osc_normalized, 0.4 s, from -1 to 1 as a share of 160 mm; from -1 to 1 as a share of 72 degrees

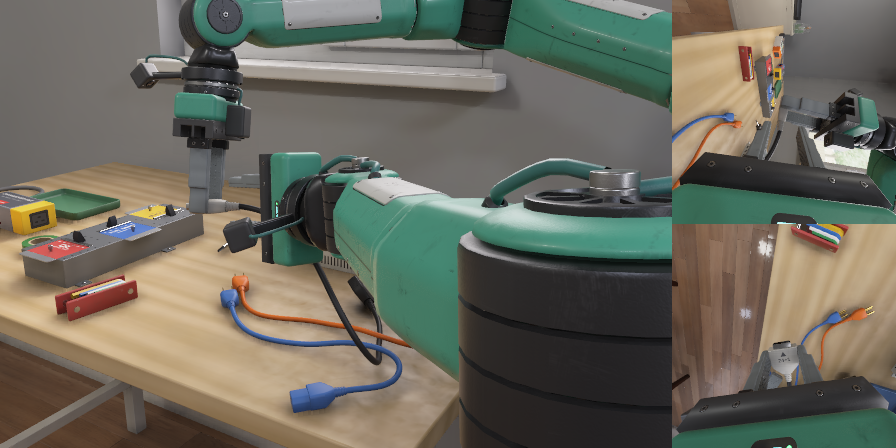R 681 -392 180, 8 19 -98, -20 -96 -20, 39. L 636 -356 186, 59 -79 -17, 0 -21 98, 38. Camera 572 367 392, -6 -95 -30, -100 6 0

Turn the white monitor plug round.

[0.000, -0.002, -0.002, 0.000, 0.000, 0.000, 0.47, 0.114, -0.131, -0.047, 0.000, 0.000, 0.000, 0.31]
